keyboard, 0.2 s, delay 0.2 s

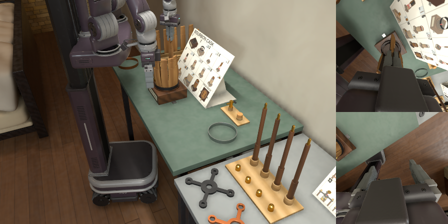R -92 575 987, 0 100 0, 4 0 -100, 94. L -9 609 1458, -1 100 2, 93 2 -36, 6. Base. Camera 1684, -2 60 80, 100 4 0

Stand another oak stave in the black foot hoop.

R> s1 L> d13 f5 s26 q4 x6
